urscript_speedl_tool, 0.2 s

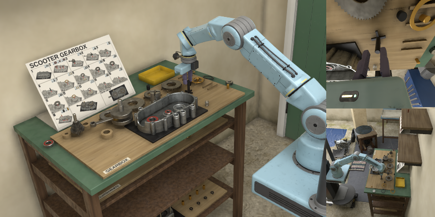R 61 768 1587, -1 100 0, 66 0 76, 25. Camera 847, -4 50 87, 100 8 0

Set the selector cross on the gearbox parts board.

speedl(in_tool([-0.002, -0.005, 0.001, 0.03, -0.03, 0.00]), a=5)
rq_move(254)
